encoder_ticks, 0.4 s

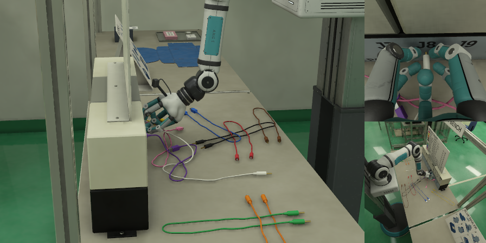R joints -29 80 92 -147 45 -41, 655 213 67, 79 -2 -61, -51 -58 -64, 30, tips 0 -25 147, 23 -8 147, 13 19 146, 13 -17 93, -15 -5 142. Torso joints 970. Base. Camera 746 1906 716, -12 -93 -35, -99 12 0
1723,2963,3089,378,2564,1577,30,0,-25,147,23,-8,147,13,19,146,13,-17,93,-15,-5,142,970,0,0,2048

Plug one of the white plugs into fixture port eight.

1723,2963,3090,378,2564,1577,28,0,-25,147,23,-8,147,12,16,147,13,-17,94,-19,-6,146,970,0,0,2048
